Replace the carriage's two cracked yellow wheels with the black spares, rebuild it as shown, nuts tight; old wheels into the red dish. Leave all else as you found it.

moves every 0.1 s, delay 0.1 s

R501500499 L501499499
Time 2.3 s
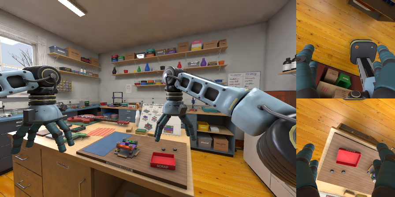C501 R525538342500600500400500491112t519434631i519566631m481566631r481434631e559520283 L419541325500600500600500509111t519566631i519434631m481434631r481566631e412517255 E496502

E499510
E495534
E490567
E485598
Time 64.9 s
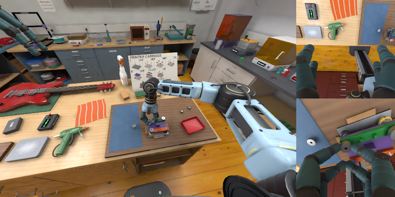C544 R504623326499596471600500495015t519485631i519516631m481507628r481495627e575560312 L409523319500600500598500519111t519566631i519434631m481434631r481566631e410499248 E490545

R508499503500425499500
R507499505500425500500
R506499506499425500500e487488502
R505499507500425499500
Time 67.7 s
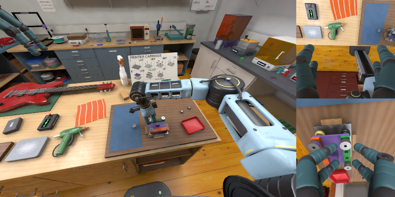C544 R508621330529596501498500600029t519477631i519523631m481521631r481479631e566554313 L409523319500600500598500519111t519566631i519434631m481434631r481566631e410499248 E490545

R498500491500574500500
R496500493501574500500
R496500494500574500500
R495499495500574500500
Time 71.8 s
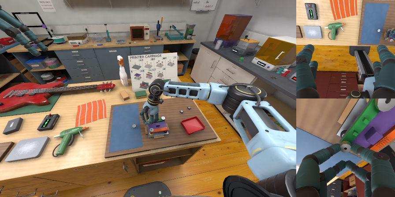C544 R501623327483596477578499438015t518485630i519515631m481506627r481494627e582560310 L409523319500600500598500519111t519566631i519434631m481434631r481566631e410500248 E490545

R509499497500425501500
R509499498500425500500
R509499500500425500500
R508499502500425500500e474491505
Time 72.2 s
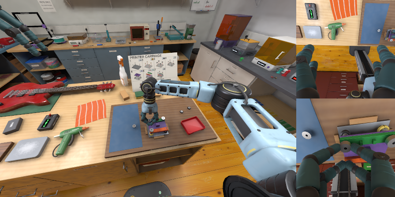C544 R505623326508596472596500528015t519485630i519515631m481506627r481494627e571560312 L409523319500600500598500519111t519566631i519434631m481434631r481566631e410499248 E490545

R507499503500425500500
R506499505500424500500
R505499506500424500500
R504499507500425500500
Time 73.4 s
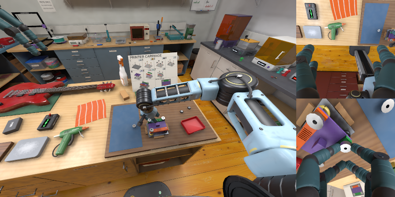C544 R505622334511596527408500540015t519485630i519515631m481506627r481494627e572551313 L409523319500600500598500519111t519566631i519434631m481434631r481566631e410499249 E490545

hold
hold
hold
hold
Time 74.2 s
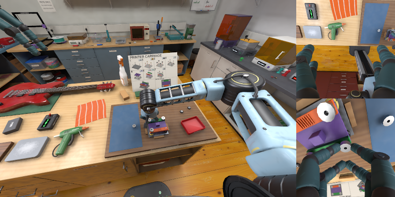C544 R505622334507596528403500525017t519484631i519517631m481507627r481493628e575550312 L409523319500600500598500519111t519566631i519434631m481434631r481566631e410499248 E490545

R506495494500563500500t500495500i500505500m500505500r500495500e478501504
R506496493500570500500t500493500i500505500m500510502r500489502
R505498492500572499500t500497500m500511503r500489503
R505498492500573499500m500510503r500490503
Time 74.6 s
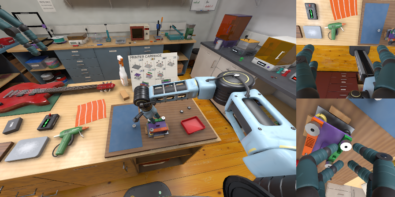C544 R507621332524596515446500584029t519477631i519522631m481515629r481484629e568551313 L409523319500600500598500519111t519566631i519434631m481434631r481566631e410499249 E490545

R503499491500574499500
R502500491501574499500m500504501
R499499491501574499500r500498500
R498500491501573500500
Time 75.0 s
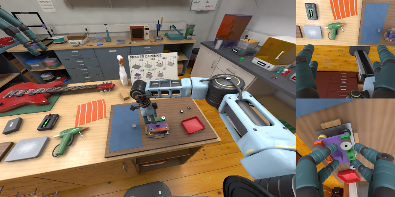C544 R508621329529596495517500599029t519478631i519523631m481521631r481479631e565554313 L409523319500600500598500519111t519566631i519434631m481434631r481566631e410499248 E490545

R496499492500573500500r500499500
R496500493500574500500
R494499495500574500500
R494500497500574500500
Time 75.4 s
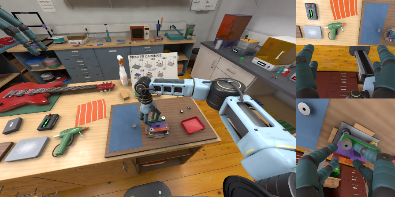C544 R506621326513596474590500544029t519478631i519523631m481522631r481478631e569558313 L409523319500600500598500519111t519566631i519434631m481434631r481566631e410499248 E490545

R493499498500574500500e525502495
R493499500500574500500e527499494
R493499501499574500500
R494499503499574501500
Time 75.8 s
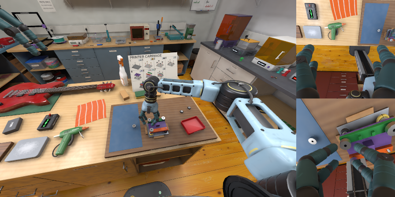C544 R502621326490596473593500463029t519478631i519523631m481522631r481478631e578558311 L409523319500600500598500519111t519566631i519434631m481434631r481566631e410499248 E490545

R495499504500573501500
R496499505500573501500
R497499506500573501500
R498499507500574501500
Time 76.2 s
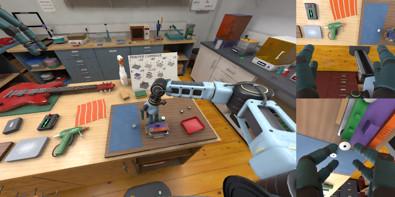C544 R500621328475596488545500411029t519478631i519523631m481522631r481478631e585558309 L409523319500600500598500519111t519566631i519434631m481434631r481566631e410499248 E490545

R500500507499574501500
R501501507500574501500
R503502506500574501500e493496503
R504503505500570501500
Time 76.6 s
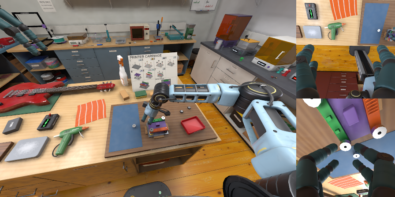C544 R500621331474596511463500407029t519478631i519523631m481522631r481478631e589556308 L409523319500600500598500519111t519566631i519434631m481434631r481566631e410499249 E490545

R503503503500551501500
R502501502501529501500
hold
R501500499500504500500
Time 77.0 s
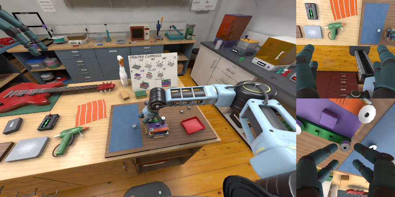C544 R501622333482596523421500439029t519478631i519523631m481522631r481478631e586556309 L409523319500600500598500519111t519566631i519434631m481434631r481566631e410500248 E490545

hold
hold
hold
R501500499500501500500t500509500i500494499m500495500r500505500
R501500500500503500500
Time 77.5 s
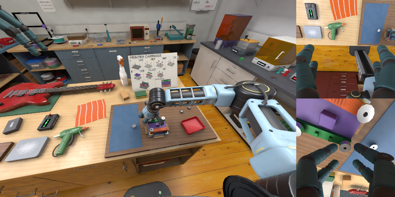C544 R501622333483596523420500441028t519478631i519523631m481522631r481478631e586557309 L409523319500600500598500519111t519566631i519434631m481434631r481566631e410500248 E490545

Rt500504500i500494500m500495500r500505500
R501500499t500498500i500495500m500495500r500505500
Ri500501500m500495500r500505500
R500500499500497500500t500504499i500495498m500496499r500504499
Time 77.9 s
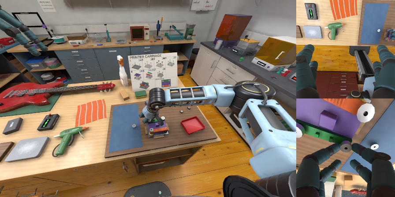C544 R502622333483596524418500443020t519482631i519518631m481515631r481485631e585557309 L409523319500600500598500519111t519566631i519434631m481434631r481566631e410500248 E490545

R499500497500477500500t500511497i500487495m500490496r500510496
R498500495500454500500t500515495i500480492m500483492r500517492
R497500493500437500500t500514494i500480491m500485492r500515492
R497500492500429500500t500514495i500478491m500489495r500511495
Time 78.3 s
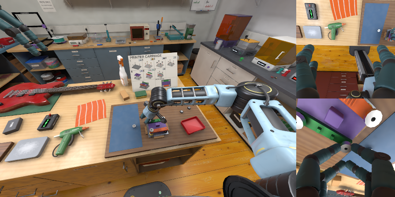C544 R501623332476596515447500415015t519486630i519516631m481506627r481494627e588557308 L409523319500600500598500519111t519566631i519434631m481434631r481566631e410500248 E490545

R499500491500426501500e500501500
R500499491500425501500
R502499491500425501500t500514494i500479491
R504500491500425501500
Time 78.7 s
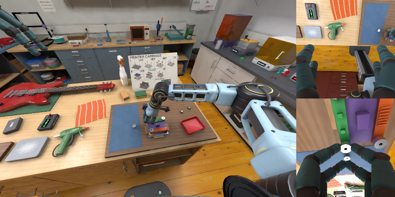C544 R500623329473596492527500404015t519485631i519516631m481506628r481494628e587557308 L409523319500600500598500519111t519566631i519434631m481434631r481566631e410499248 E490545

R505500492500425501500
R507500493500425501500
R508500494500425501500
R509500495499425500500
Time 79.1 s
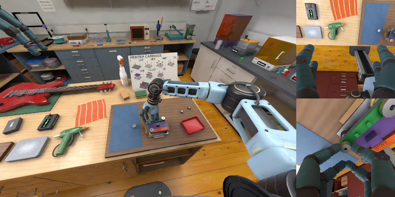C544 R502623326488596474590500457015t519485631i519516631m481506628r481494628e579559311 L409523319500600500598500519111t519566631i519434631m481434631r481566631e410499248 E490545

R509500497499425500500
R510500499500425500500
R509500501500425500500e473493505
R509500503500425500500e477490504
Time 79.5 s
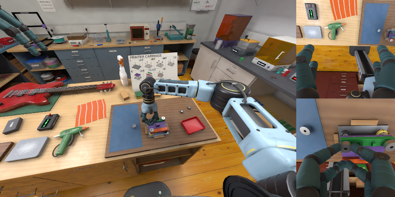C544 R505623326508596472595500530015t519485631i519516631m481506628r481494628e572559312 L409523319500600500598500519111t519566631i519434631m481434631r481566631e410499248 E490545

R508499505500425500500
R507500506500425499500
R505499507500425499500
R504500507500425499500
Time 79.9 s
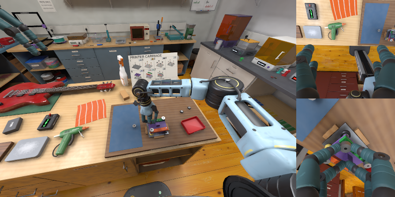C544 R508622328527596488540500591015t519485631i519516631m481506628r481494628e566555313 L409523319500600500598500519111t519566631i519434631m481434631r481566631e410499249 E490545

R502500508500425500500
R500500508500425500500
R498500507500426500500
R497500506500426499500
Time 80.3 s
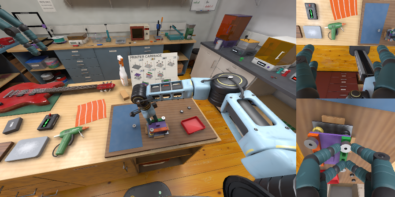C544 R508622332526596513458500591015t519485631i519516631m481506628r481494628e567552314 L409523319500600500598500519111t519566631i519434631m481434631r481566631e410500249 E490545

R495500505500426499500
R494500503500429499500
R496499501500449500500
R498500500500471500500
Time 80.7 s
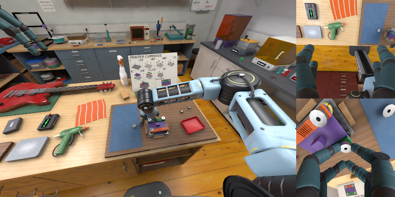C544 R505622334507596528403500525015t519485630i519516631m481506628r481494628e574549312 L409523319500600500598500519111t519566631i519434631m481434631r481566631e410500249 E490545

hold
hold
hold
hold
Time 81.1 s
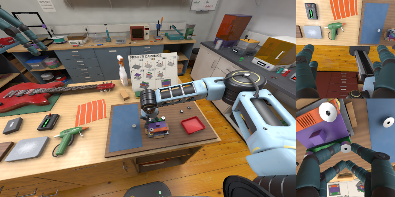C544 R505622334504596529401500515015t519485630i519516631m481506628r481494628e576549312 L409523319500600500598500519111t519566631i519434631m481434631r481566631e410499249 E490545

R501499499500502500500t500507498i500489496m500495498r500505498
R502498499500508500500t500499500i500499500m500501500r500501500
R503497498500527500500t500498500i500502500m500502500r500498500
R505495497500548500500t500496500i500504500m500504500r500496500
R506496496500563500500t500493500i500506500m500510501r500490501
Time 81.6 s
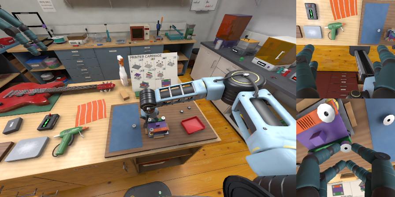C544 R505622334509596527405500531019t519483631i519518631m481508628r481493628e573550312 L409523319500600500598500519111t519566631i519434631m481434631r481566631e410499249 E490545

R506497494500570500500t500493500m500511502r500488502
R505498492500573500500t500497500i500502500m500510502r500490502e478507503
R504499492501574499500m500507502r500493502
R503499491501574499500
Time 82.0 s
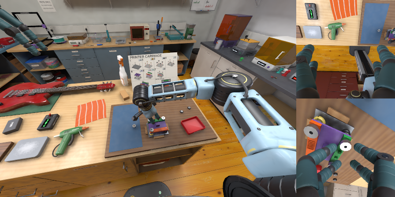C544 R507621332524596515446500584030t519477631i519523631m481518630r481482630e568551313 L409523319500600500598500519111t519566631i519434631m481434631r481566631e410499248 E490545

R501500490500573499500m500503501r500497501
R500499491501573500500
R498500491500573500500
R497499493500574500500
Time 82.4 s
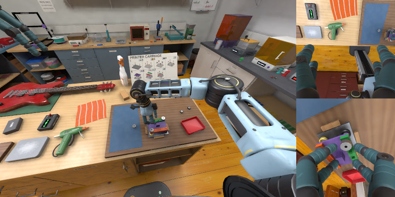C544 R508621329528596492527500596030t519477631i519523631m481522631r481478631e565555313 L409523319500600500598500519111t519566631i519434631m481434631r481566631e410499248 E490545

R496500494500574500500
R494499495500574500500e519506497
R493500496500574500500e523503496
R493499498500574500500
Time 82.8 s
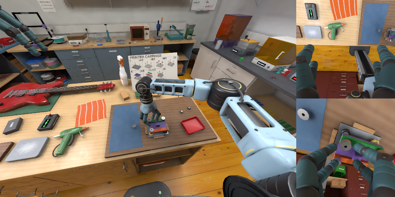C544 R506621326513596474589500545030t519477631i519523631m481522631r481478631e569558313 L409523319500600500598500519111t519566631i519434631m481434631r481566631e410499248 E490545

R493499500500574500500
R493499501500574500500
R493499502499574501500
R495499504499574501500
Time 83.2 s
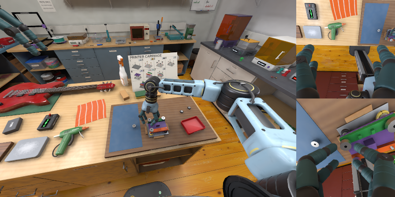C544 R502621326487596475589500454029t519477631i519523631m481522631r481478631e580558310 L409523319500600500598500519111t519566631i519434631m481434631r481566631e410499248 E490545

R496499506500574501500
R497499506500573501500
R498499507500573501500e513492495
R500500507500574501500e508492497
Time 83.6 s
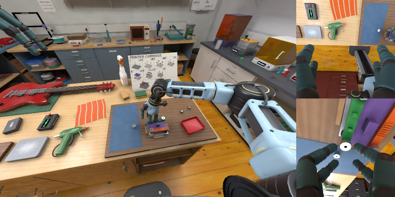C544 R500621329473596494525501403029t519477631i519523631m481522631r481478631e587556308 L409523319500600500598500519111t519566631i519434631m481434631r481566631e410500248 E490545

R502500507500574501500e500494500
R503501506500574501500e496498502
R504503505500570501500e488500505
R503503503500551501500e488499505
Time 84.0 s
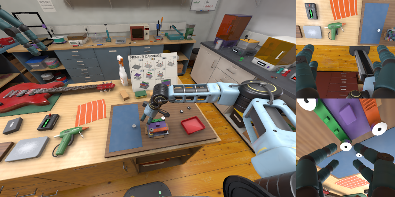C544 R501622332477596516445501417029t519477631i519523631m481522631r481478631e587555308 L409523319500600500598500519111t519566631i519434631m481434631r481566631e409500249 E490545

hold
hold
R501499499500504500500
hold
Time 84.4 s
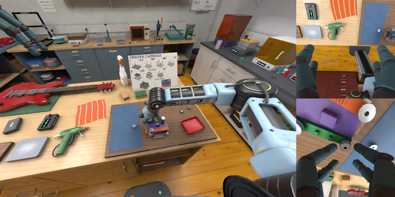C544 R501622333483596523420500440029t519477631i519523631m481522631r481478631e585555309 L409523319500600500598500519111t519566631i519434631m481434631r481566631e410500248 E490545

hold
hold
R501500499501502500500t500510500i500494500m500495500r500505500
R501501500501503500500
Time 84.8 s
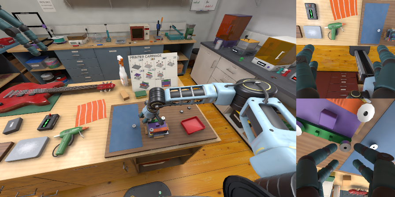C544 R501622333483596524419500441026t519480631i519522631m481522631r481479631e585555309 L409523319500600500598500519111t519566631i519434631m481434631r481566631e410500248 E490545

Rt500505500i500494500m500495500r500505500
R501500499500502501500t500499500i500494500m500495500r500505500
Rt500502499i500498499m500499499r500501499
R501500499500497500500t500508498i500491497m500492497r500508497
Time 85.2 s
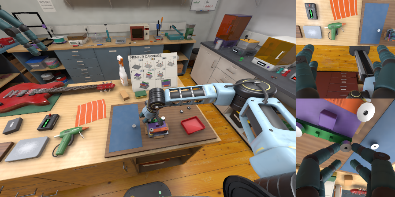C544 R501622333483596524418500443018t519483631i519517632m481516631r481484631e585555309 L409523319500600500598500519111t519566631i519434631m481434631r481566631e410500248 E490545

R499501497500476500500t500513495i500483493m500485494r500515494
R497501495500452500500t500515494i500479491m500482492r500518492
R497500492500435500500i500479490
R497500491500427500500t500514494i500478490
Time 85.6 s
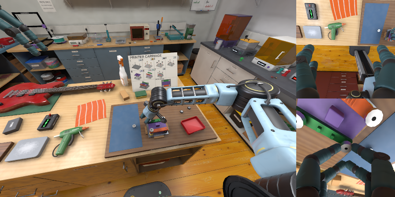C544 R500623332476596515448500415015t519486630i519517631m481506627r481494627e588555308 L409523319500600500598500519111t519566631i519434631m481434631r481566631e410500248 E490545

R499500491500424500500
R501500491500422501500
R503499491500422501500
R505499491500422501500
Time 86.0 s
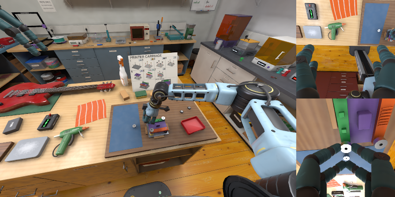C544 R500623329472596494521500402014t519486630i519516631m481506627r481494627e588557308 L409523319500600500598500519111t519566631i519434631m481434631r481566631e410499248 E490545

R506500492500422501500
R508500493500422500500e470501510
R509500494500423500500e468497510
R510499496500423500500e467497509
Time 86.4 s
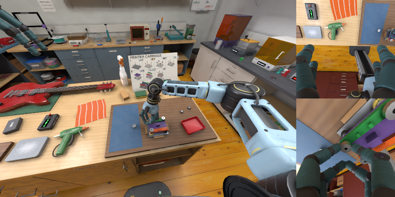C544 R502622326490596474593500464015t519485631i519516631m481506627r481494627e578558311 L409523319500600500598500519111t519566631i519434631m481434631r481566631e410499248 E490545

R510499499500423500500
R510500501500422499500
R509500502500422499500
R508499504500422499500
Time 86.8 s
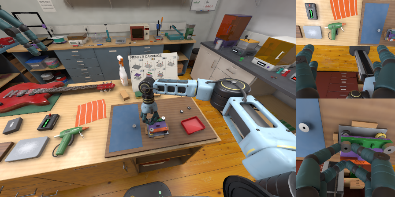C544 R506623327514596475587500549014t519486630i519516631m481506627r481494627e569557313 L409523319500600500598500519111t519566631i519434631m481434631r481566631e410499248 E490545

R507499505500423499500
R506499507500423499500
R504499507500423499500
R502499508500423499500
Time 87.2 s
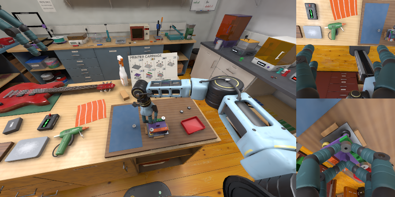C544 R508622329528596492529499596014t519486630i519516631m481506627r481494627e566555313 L409523319500600500598500519111t519566631i519434631m481434631r481566631e410499248 E490545

R499498508500423499500
R498498507500422499500e510487499
R496497506500422499500e515487498
R495496505500427499500e520487497 Le501501503
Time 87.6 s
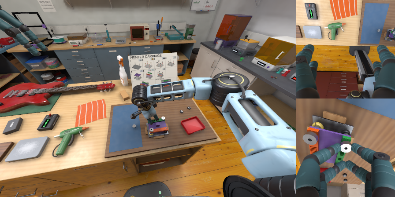C544 R507623333522596519436499577014t519486630i519516631m481506627r481494627e569551313 L409524319500600500598500519111t519566631i519434631m481434631r481566631e409500248 E490545

R496492502500447499500
R497489500500473500500
R496485496500505500500
R492485492499531500500
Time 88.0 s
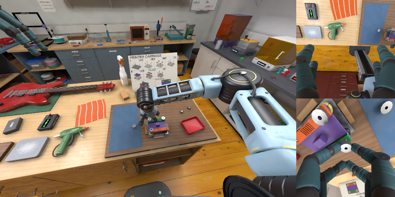C544 R505619333513595527410500544014t519486630i519516631m481506627r481494627e572547312 L409523319500600500598500519111t519566631i519434631m481434631r481566631e409500248 E490545

R485487486499549500500
R479490481500559500500
R475494478500564500500
R473498477500565500500
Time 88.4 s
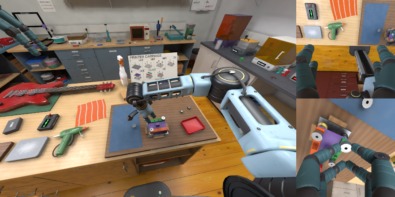C544 R500616328526596514452500588014t519486630i519516631m481506627r481494627e561548313 L409523319500600500598500519111t519566631i519434631m481434631r481566631e410500248 E490545

R472503477500565500500
R473509477501566500500
R475516479501566500500
R478523482501566500500
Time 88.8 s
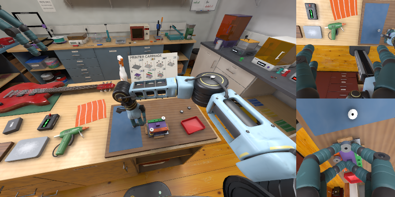C544 R491618320529596493524500597014t519486630i519516631m481506627r481494627e550554313 L409523319500600500598500519111t519566631i519434631m481434631r481566631e410500248 E490545

R482528485500566501500
R486530488500566501500
R489532492500566501500
R492532494500562501500
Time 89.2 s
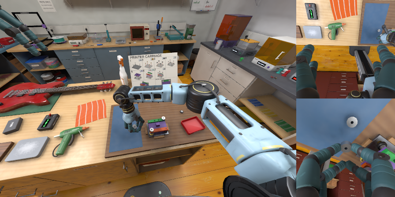C544 R485628316516596475584500555014t519486630i519516631m481506627r481494627e550561312 L409523319500600500598500519111t519566631i519434631m481434631r481566631e410499248 E490545

R495527496501544501500
R498521498501525500500
R500513499
hold
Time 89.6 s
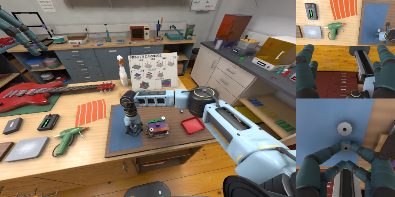C544 R483635315506596472598500520014t519486630i519516631m481506627r481494627e552565312 L409523319500600500598500519111t519566631i519434631m481434631r481566631e410500248 E490545

hold
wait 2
R501500499t500511496i500483493m500493497r500507497
R501498499t500504499i500494498m500498499r500502499
R501493499t500499500i500501500m500501500r500499500
